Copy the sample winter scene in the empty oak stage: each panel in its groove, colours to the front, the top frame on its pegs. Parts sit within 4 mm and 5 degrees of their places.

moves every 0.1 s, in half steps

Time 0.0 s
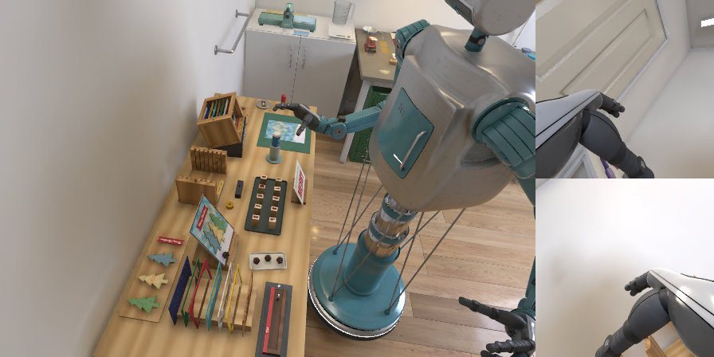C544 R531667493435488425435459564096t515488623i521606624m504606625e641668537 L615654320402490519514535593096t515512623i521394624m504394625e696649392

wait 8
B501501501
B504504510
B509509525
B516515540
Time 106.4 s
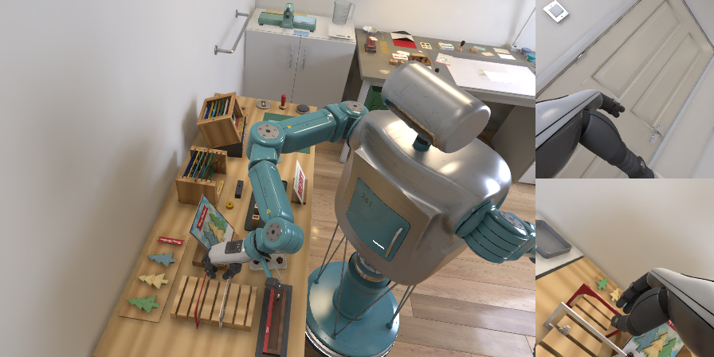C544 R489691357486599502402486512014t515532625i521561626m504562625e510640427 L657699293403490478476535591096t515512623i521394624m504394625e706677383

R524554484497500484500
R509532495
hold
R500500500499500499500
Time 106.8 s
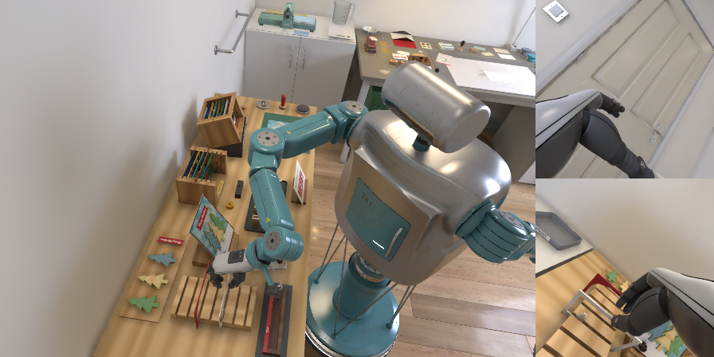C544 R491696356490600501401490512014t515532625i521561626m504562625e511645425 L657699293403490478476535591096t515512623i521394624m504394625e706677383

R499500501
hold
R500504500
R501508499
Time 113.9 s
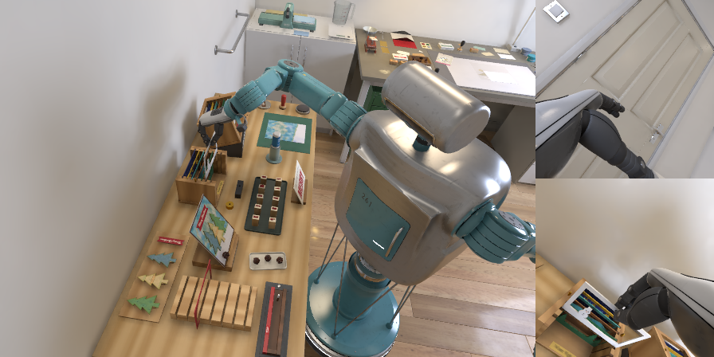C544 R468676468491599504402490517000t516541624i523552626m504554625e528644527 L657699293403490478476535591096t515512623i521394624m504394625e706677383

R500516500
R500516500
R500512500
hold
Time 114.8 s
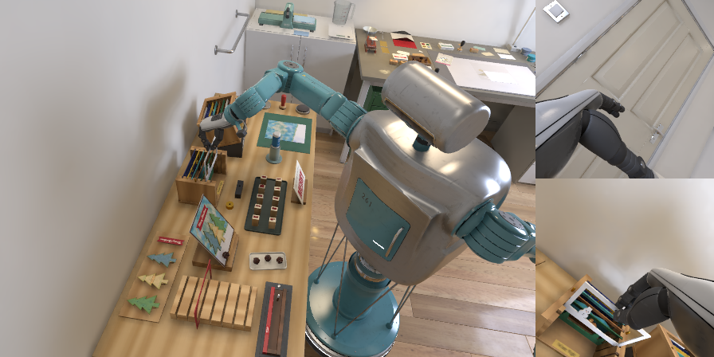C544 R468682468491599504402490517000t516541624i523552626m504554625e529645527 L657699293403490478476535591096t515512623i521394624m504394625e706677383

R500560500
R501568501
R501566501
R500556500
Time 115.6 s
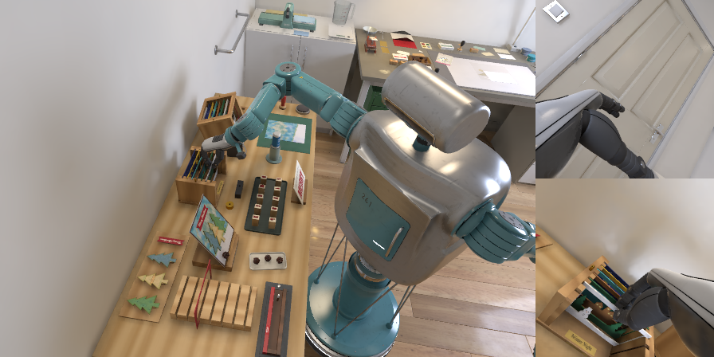C544 R468701468490599505402489517000t516541624i523552625m505553625e529647528 L657699293403490478476535591096t515512623i521394624m504394625e706677383

R500500500
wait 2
R500498500t501509497i498494498m500497499
R500496500t500501500i500499500m500499500
R500492500t500499500i500501500m500501500
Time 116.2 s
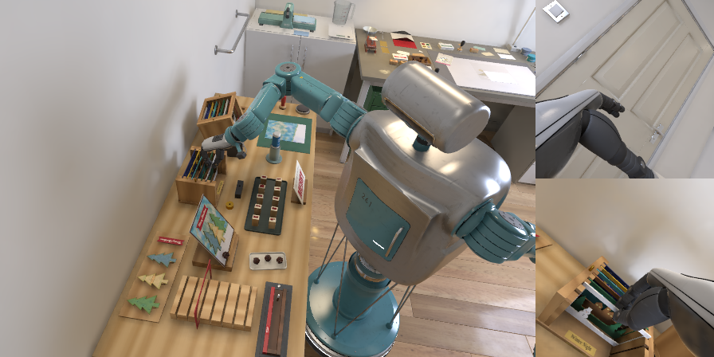C544 R468700468490599505402489517000t516539625i522553626m504554625e529647528 L657699293403490478476535591096t515512623i521394624m504394625e706677383

R500484500t500499500i501502500m500502500
R499466496501500504500t500499499i500502499m500502499
R495448486502500511500t501498500i500503500m500503500
R485438462503498521500t500491500i500510500m500508500
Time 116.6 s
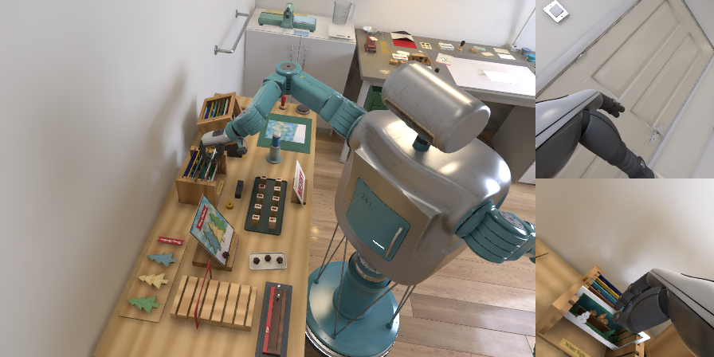C544 R467692466484599506403483516004t516537624i523556625m504557625e528646527 L657699293403490478476535591096t515512623i521394624m504394625e706677383

R474436438504498531500t500487500i499512500m500510501
R468446419505498536500t499491500i499509500
R468458408505498536500
R471464402504498534500i499501500
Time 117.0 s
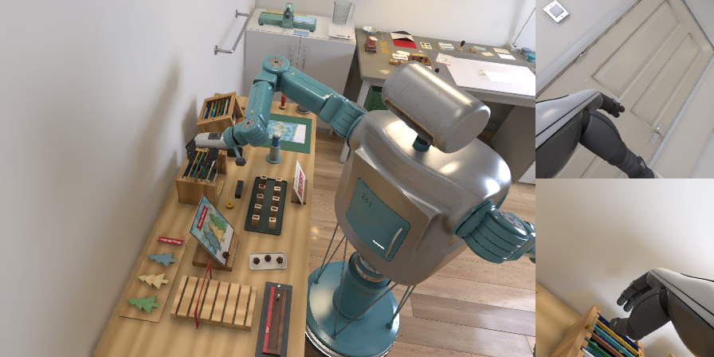C544 R459681449460591509410459514024t515527624i522566626m504566626e516636515 L657699293403490478476535591096t515512623i521394624m504394625e706677383

R473464401504498534500
R479466398504498529500
R484470396502498523500
R490478396502498514500
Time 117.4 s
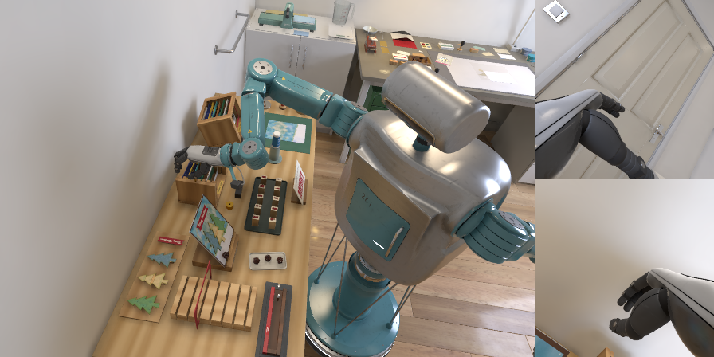C544 R454674427443582510419443512024t515527624i521566625m504566626e505630493 L657699293403490478476535591096t515512623i521394624m504394625e706677383

R496486394501498507500e476480392
R503492393500498503500e485480390
R510494391e493484391
R517500393499498501500e500492395
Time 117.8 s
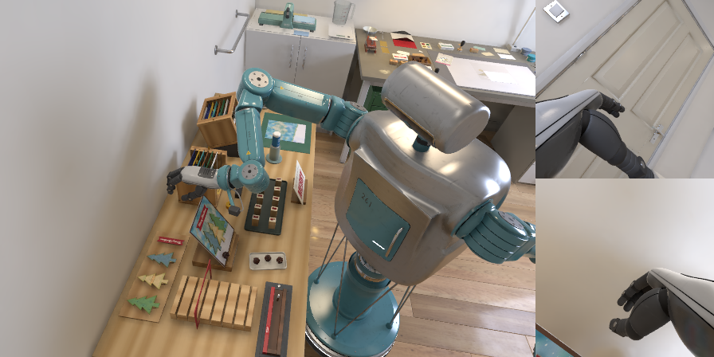C544 R455672404442581510420441511024t515527624i521566625m504566626e501626469 L657699293403490478476535591096t515512623i521394624m504394625e706677383

R523500394499498499500
R531500397498498489500
R535504398496498477500
R541508402493498468500e520502423
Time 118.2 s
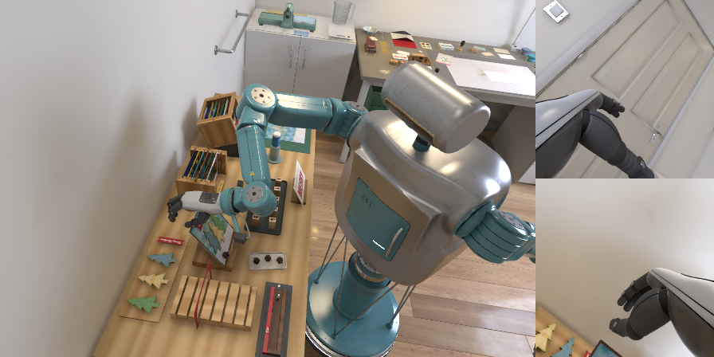C544 R462673382451587508414450512024t515527624i521566625m504566626e503627449 L657699293403490478476535591096t515512623i521394624m504394625e706677383

R545518406493498466500
R546534416495498464500
R542556427495498464500
R536572438493498466500
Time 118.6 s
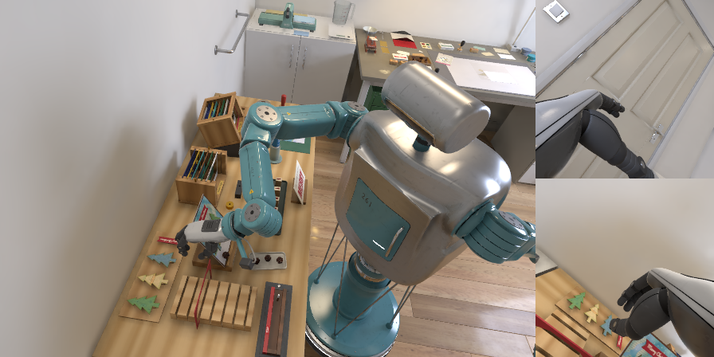C544 R472682365475597504404475512024t515527624i521566625m504566626e507632434 L657699293403490478476535591096t515512623i521394624m504394625e706677383

R532580449495498467500
R522572467496498477500
R511556482496498487500
R503532495497500494500
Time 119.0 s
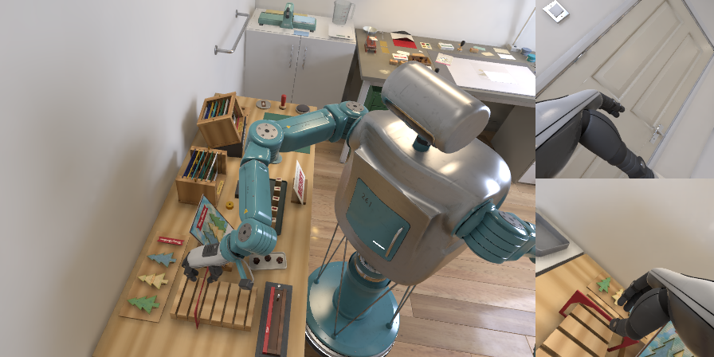C544 R477696359490600501401490512024t515527624i521566625m504566626e509641428 L657699293403490478476535591096t515512623i521394624m504394625e706677383

R501512499
hold
hold
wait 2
R499504499t500502500i500499500m500499500
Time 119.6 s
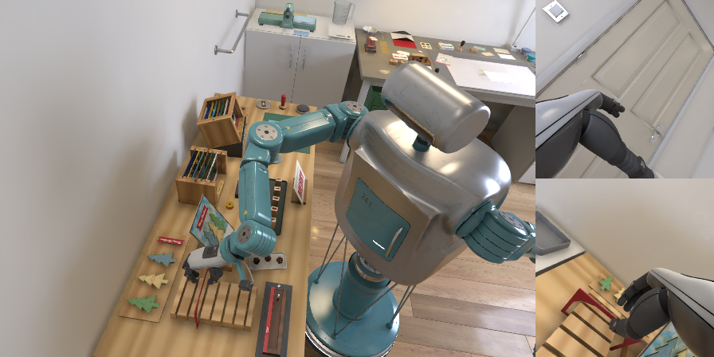C544 R477697359490600501401490512024t515527624i521566625m504566626e509642428 L657699293403490478476535591096t515512623i521394624m504394625e706677383

R497512497t500506499i500496499m500498499
R497518497501500499500t500502500i500498500m500497500
R499520499t500504499i500498499m500498499
R500520500t501509498i500494499m500497499
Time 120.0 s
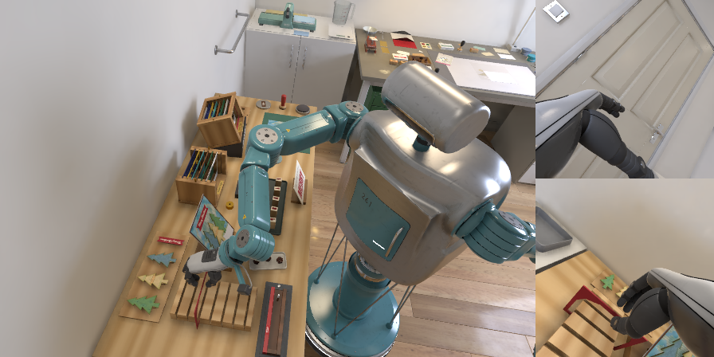C544 R476701358491600502401491512017t515531624i521563625m504563625e510644427 L657699293403490478476535591096t515512623i521394624m504394625e706677383

R500516500t500501500i500499500m500499500
R500510500t500505499i500497500m500498500
Rt499495502i500503501m500501501
hold
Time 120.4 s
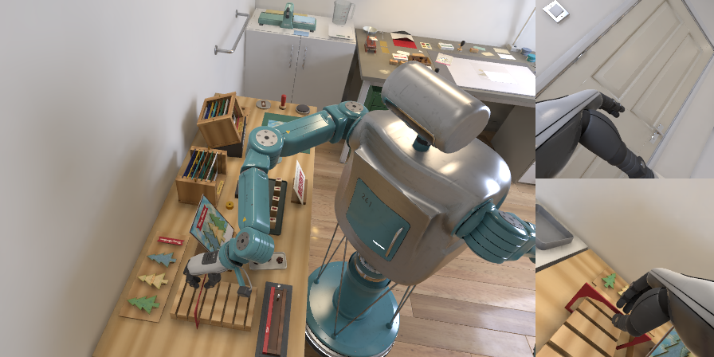C544 R476702358491600501401491512013t515533624i521561625m504562625e510645427 L657699293403490478476535591096t515512623i521394624m504394625e706677383

hold
Rt500498500
Rt500507500i500495500m500495500
Rt500507500i500495500
Ri500495500m500495500
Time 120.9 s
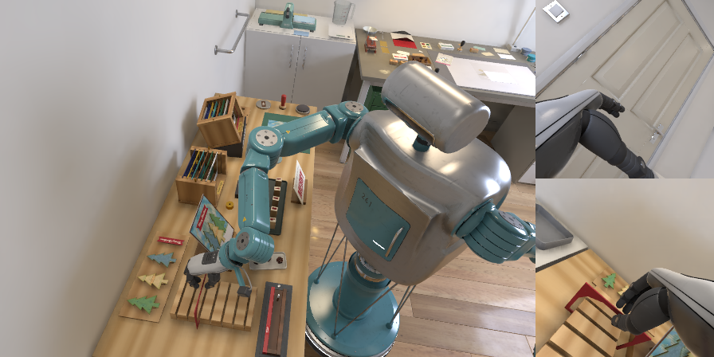C544 R476702358491600501401491512009t515535625i521559625m504560625e510645427 L657699293403490478476535591096t515512623i521394624m504394625e706677383

Rt500506500i500495500m500495500
Rt500506500i500495500m500495500
Ri500494500m500495500
R500490500t500503499i500498499m500499499
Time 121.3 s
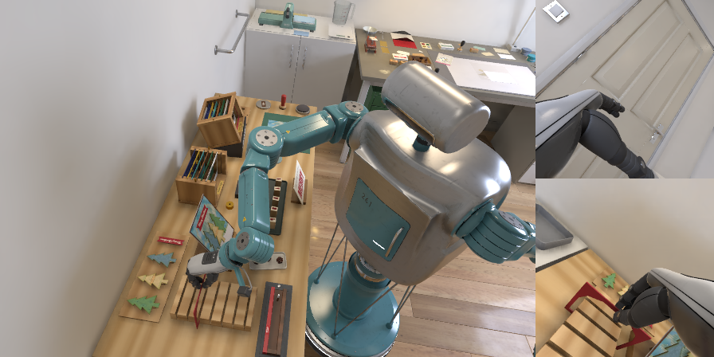C544 R476702358491600501401491512000t515540625i521555626m504555626e510645427 L657699293403490478476535591096t515512623i521394624m504394625e706677383

R500474500t501509496i500495497m500498498
R500454500t502517493i499492496m500496497
R500436500t502520492i499489495m500494497
R500420500t502518493e503454503
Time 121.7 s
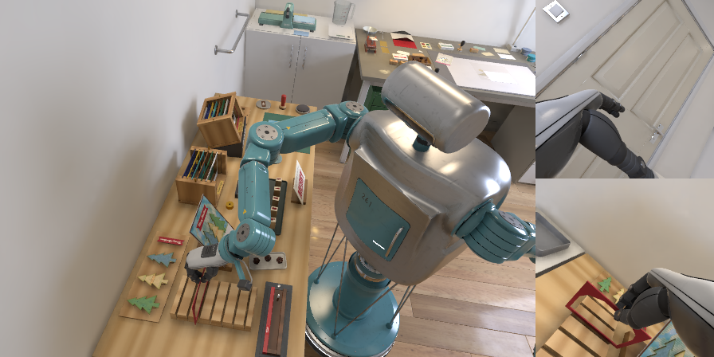C544 R476693358491600501401491512000t515542624i521554625m504555625e510641428 L657699293403490478476535591096t515512623i521394624m504394625e706677383

R500406500e506446500
R501410499e507454499
R501430499t502517493e507464499
R500456500
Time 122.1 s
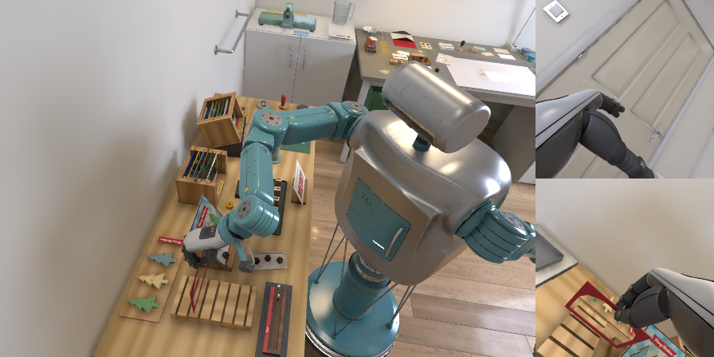C544 R476676358491600501401491512000t515543624i521554625m504555625e511631428 L657699293403490478476535591096t515512623i521394624m504394625e706677383

R500478500
hold
hold
hold
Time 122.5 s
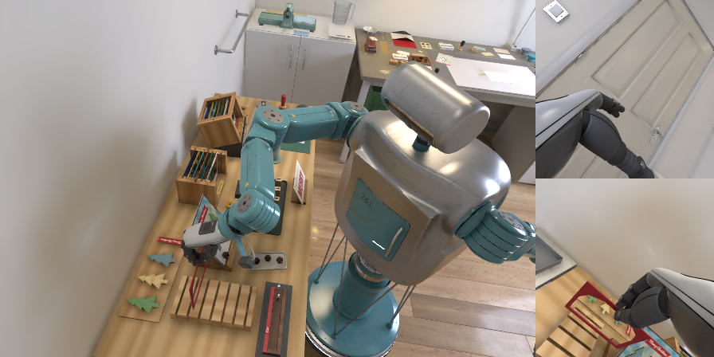C544 R476673358491600501401491512000t515543624i521554625m504555625e511630428 L657699293403490478476535591096t515512623i521394624m504394625e706677383

R499476501500500503500
R497446505501500507500
R494420514503500519500
R487412525504500529500
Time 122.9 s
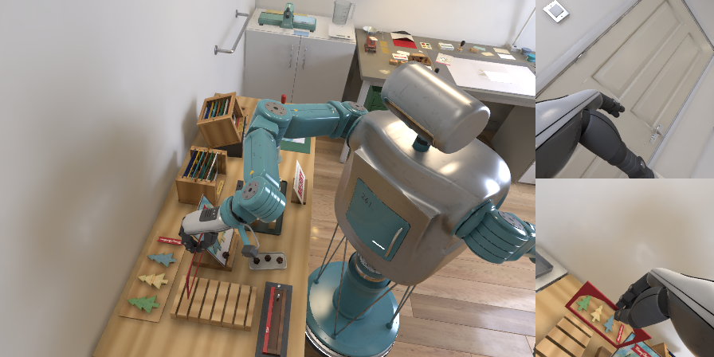C544 R475661360482598503402481512000t515543624i521554625m504555625e512625429 L657699293403490478476535591096t515512623i521394624m504394625e706677383

R475426544504500534500e494456541
R464452562505500536500
R456482580505500536500
R455502591504502534500
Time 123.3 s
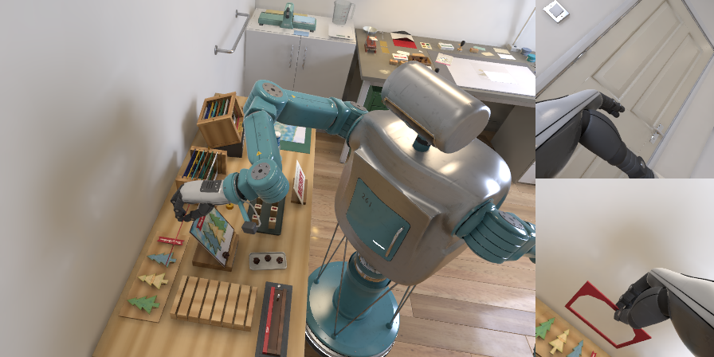C544 R466652374457590506411457511000t515543624i521554625m504555625e508619440 L657699293403490478476535591096t515512623i521394624m504394625e706677383

R458512597504502534500e471502588
R464516597504500531500e478500587
R469518600505500520500
R472516603502500509500
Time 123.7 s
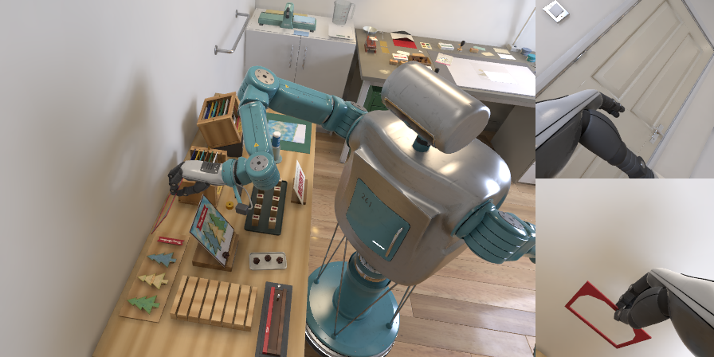C544 R459655395441580508420440510000t515543624i521554625m504555625e503619459 L657699293403490478476535591096t515512623i521394624m504394625e706677383

R479518605
R484518605e503508605
R493516606500502497500
R500514605500502494500
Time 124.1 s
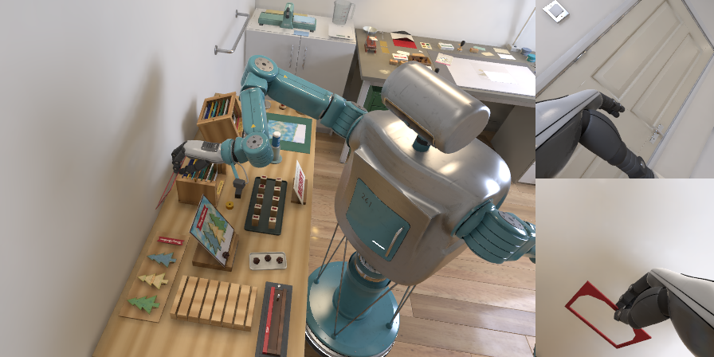C544 R456658418441581508420441510000t515543624i521554625m504555625e503622481 L657699293403490478476535591096t515512623i521394624m504394625e706677383

R507516607501502486500
R511516605498502477500
R518514604496500471500
R523512603498500467500
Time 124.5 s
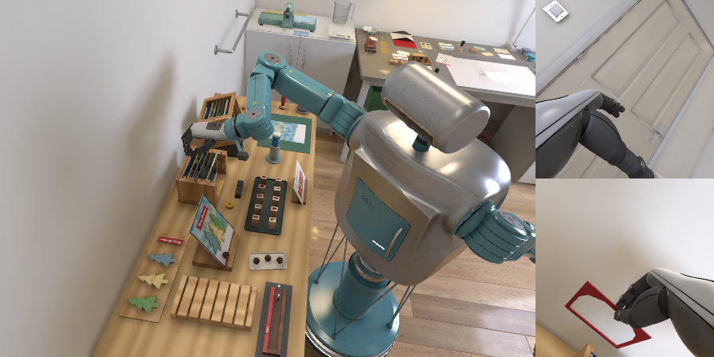C544 R460662440456589506411455511000t515543624i521554625m504555625e511629505 L657699293403490478476535591096t515512623i521394624m504394625e706677383

R530514602498502464500
R534516598496502466500
R539520594496502466500
R538524587496500466500
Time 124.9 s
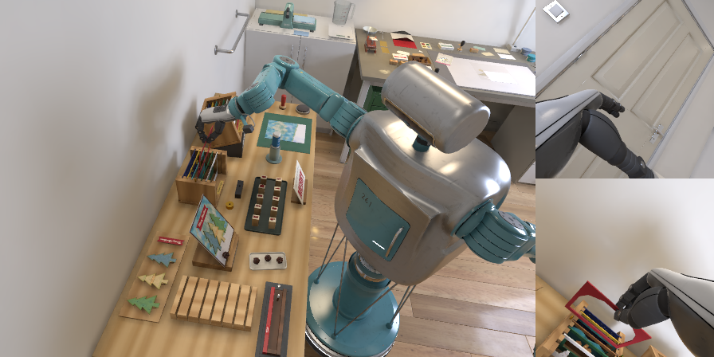C544 R468666460479598504403479513000t515543624i521554625m504555625e523639522 L657699293403490478476535591096t515512623i521394624m504394625e706677383

R528534561497500473500
R517540533498502483500
R506528513500502492500
R501510504
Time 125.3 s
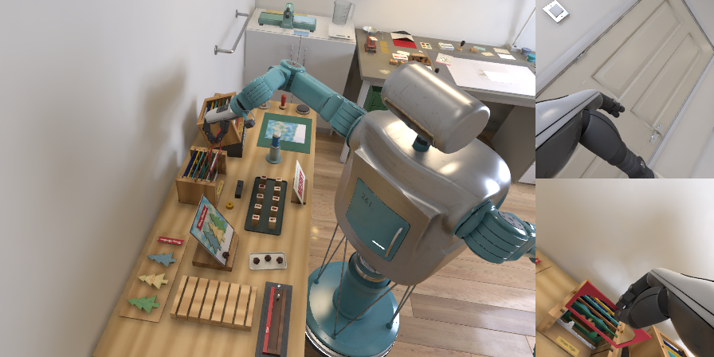C544 R472672467490599502401490513000t515543624i521554625m504555625e530645528 L657699293403490478476535591096t515512623i521394624m504394625e706677383

R500500500501500499500
R500500500
hold
R500502500
R500506500
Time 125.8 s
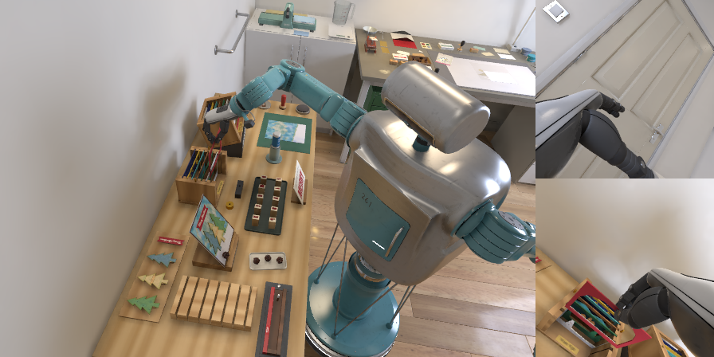C544 R472673467491600503401490513000t515543624i521554625m504555625e530644528 L657699293403490478476535591096t515512623i521394624m504394625e706677383

R500512500499500499500
R500516500
R499518501
R500516500
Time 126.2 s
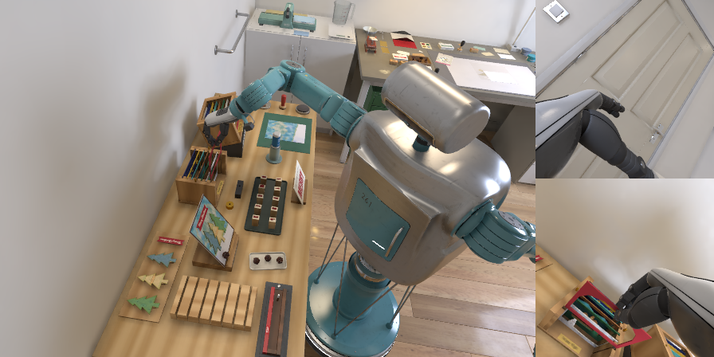C544 R472676467491600502401491513000t515543624i521554625m504555625e530645529 L657699293403490478476535591096t515512623i521394624m504394625e706677383

R500516500
R500516500
R500512500
R500506500
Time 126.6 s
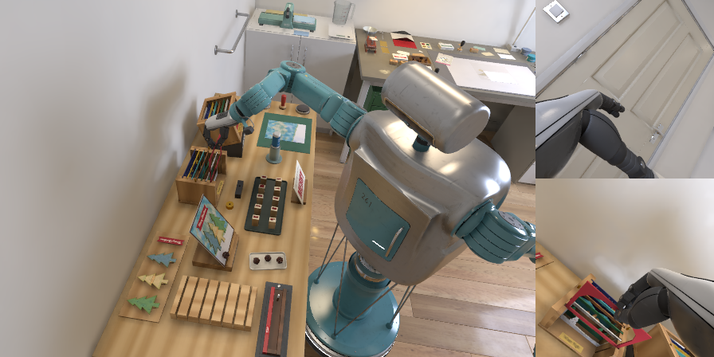C544 R472679467491600502401491513000t515543624i521554625m504555625e531646529 L657699293403490478476535591096t515512623i521394624m504394625e706677383

hold
hold
R501520499
R500542497501500501500
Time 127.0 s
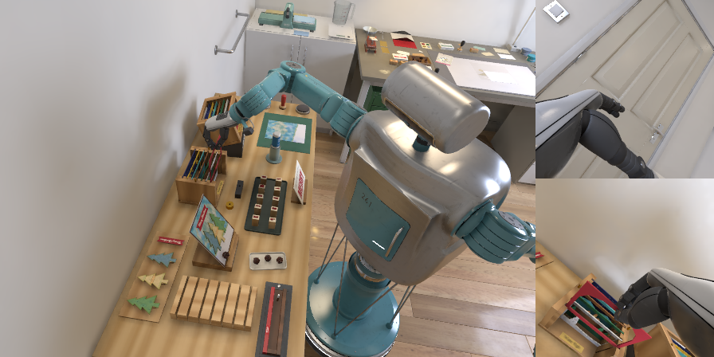C544 R472680467491600503401491513000t515543624i521554625m504555625e531646529 L657699293403490478476535591096t515512623i521394624m504394625e706677383

R499560499
R500568500
R501566501
R500556500
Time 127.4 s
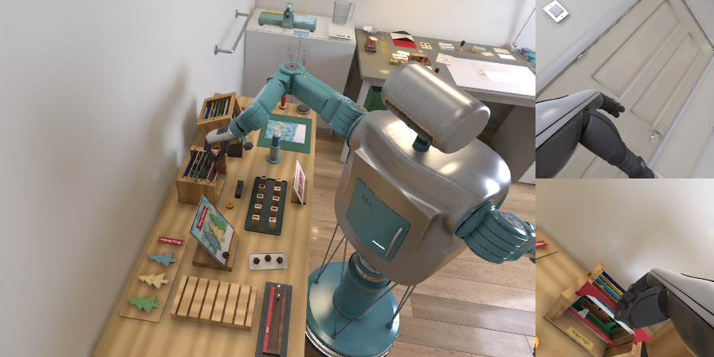C544 R472694467491600503401490513000t515543624i521554625m504555625e532647529 L657699293403490478476535591096t515512623i521394624m504394625e706677383

R500544500t501516493m500493496
R500530500
R500518500
hold
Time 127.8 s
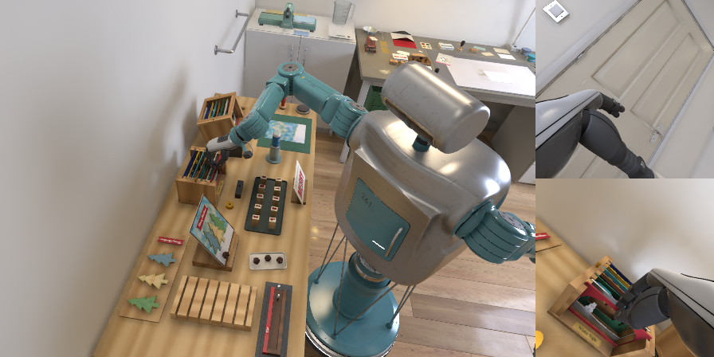C544 R472701467491600503401490513000t514542624i521554625m504554624e531648529 L657699293403490478476535591096t515512623i521394624m504394625e706677383

R500500500
hold
hold
R500498500t501509497i499494498m501497499
R500496500t501500500i500499500m500499500
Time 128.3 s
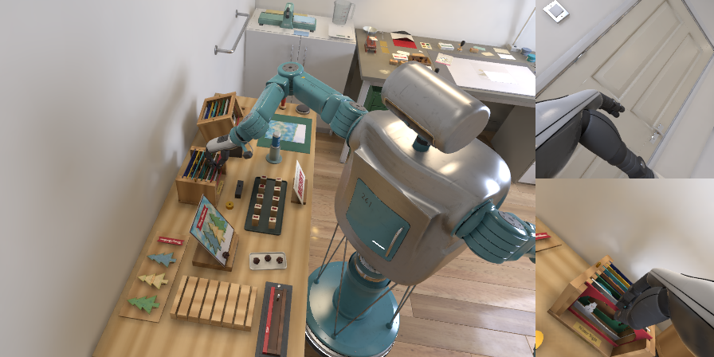C544 R472701467491600503401490513000t514542624i521554625m504555625e531648529 L657699293403490478476535591096t515512623i521394624m504394625e706677383

R500492500t500499500i500501500m500501500
R500484500t500499500i500502500m500502500
R498464504501500504500t500499500i500502500m500503500
R496444514502500511500t500498500i500503500m500503500
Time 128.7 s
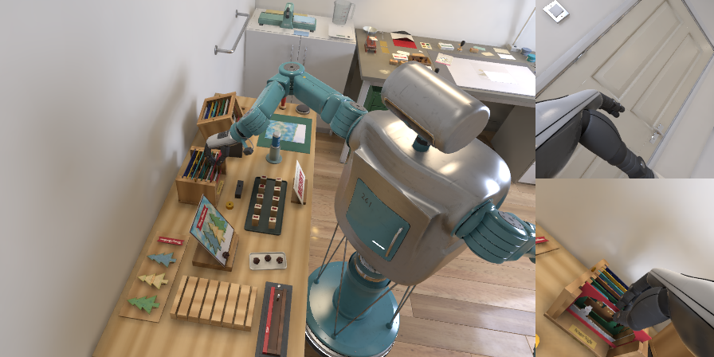C544 R472695468488599504402488513003t515539625i521556625m504557625e532648530 L657699293403490478476535591096t515512623i521394624m504394625e706677383

R491424532503500521500t500489500i500509500m500508500e533522519 Le500498500
R486414547504500529500t500484499i500514500m500513500e545534524
R484412557504498531500i500511500
R482416564505498533500t500492500
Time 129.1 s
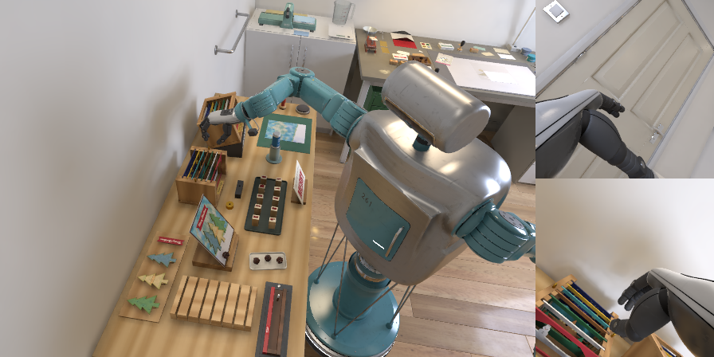C544 R469679476471596506405471512027t515526624i521568625m504568625e541653534 L657699293403490478476535591096t515512623i521394624m504394625e706677383

R484416569504498534500i500502500
R486418571502500533500
R486430580504500529500e555542510
R485446588503498524500
